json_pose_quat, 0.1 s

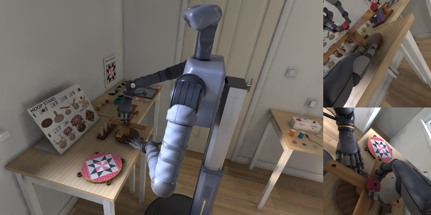R 450 -117 981, 0 0 -100, 0 100 0, 29, tips 15 23 124, 24 68 125, 7 67 125, -10 43 56, -22 42 51. L 332 -35 825, 23 -19 -95, -73 61 -30, 31, tips 56 -104 74, 27 -144 96, 4 -155 100, -18 -145 97, -40 -124 84. Base. Camera 23 831 1650, 19 -86 -48, -96 -26 8
{"right": {"position": [0.450, -0.117, 0.981], "rotation": [0.000, 0.000, 1.000, 0.000], "gripper": 0.029, "thumb": [0.015, 0.023, 0.124], "index": [0.024, 0.068, 0.125], "middle": [0.007, 0.067, 0.125], "ring": [-0.010, 0.043, 0.056], "little": [-0.022, 0.042, 0.051]}, "left": {"position": [0.332, -0.035, 0.825], "rotation": [0.067, -0.419, 0.895, -0.137], "gripper": 0.031, "thumb": [0.056, -0.104, 0.074], "index": [0.027, -0.144, 0.096], "middle": [0.004, -0.155, 0.100], "ring": [-0.018, -0.145, 0.097], "little": [-0.040, -0.124, 0.084]}, "base": [0.000, 0.000, 0.000]}

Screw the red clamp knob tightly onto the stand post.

{"right": {"position": [0.451, -0.119, 0.979], "rotation": [0.000, 0.074, 0.997, 0.000], "gripper": 0.014, "thumb": [0.016, 0.035, 0.122], "index": [0.023, 0.062, 0.123], "middle": [0.006, 0.060, 0.122], "little": [-0.021, 0.042, 0.051]}, "left": {"position": [0.331, -0.034, 0.820], "rotation": [0.061, -0.420, 0.897, -0.125], "gripper": 0.016, "index": [0.027, -0.141, 0.099], "middle": [0.005, -0.148, 0.107], "ring": [-0.017, -0.143, 0.100], "little": [-0.040, -0.125, 0.084]}}
